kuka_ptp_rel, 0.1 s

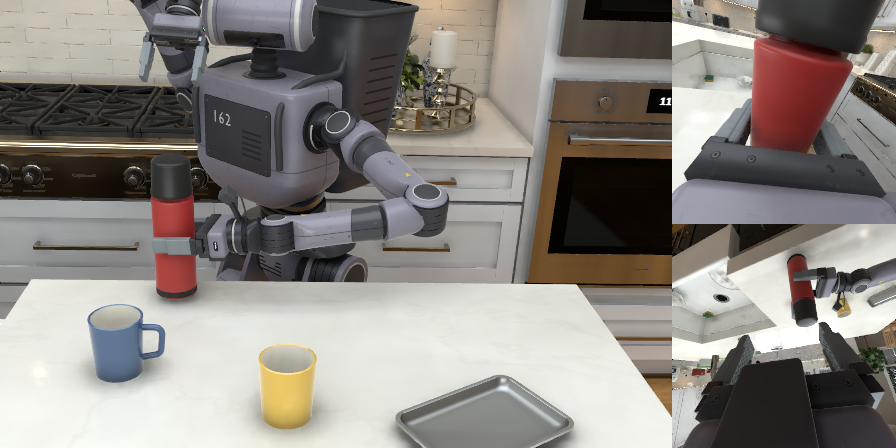R joints 155 9 -102 89 -53 66 45, 371 65 375, 52 33 -79, -56 83 -2, 94. L joints 47 71 -57 109 -22 23 -84, 499 208 119, 54 -84 -11, -84 -54 1, 77. Torso joints 370. Camera 1319 1338 722, -70 -61 -38, -67 74 4

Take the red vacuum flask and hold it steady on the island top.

R: PTP_REL {A1 -0.03, A2 0.06, A3 -1.67, A4 0.33, A5 0.38, A6 -2.86, A7 7.52}
L: PTP_REL {A1 3.64, A2 0.20, A3 -2.07, A4 0.03, A5 -3.40, A6 -0.09, A7 2.69}
L: GRIP(66.9)
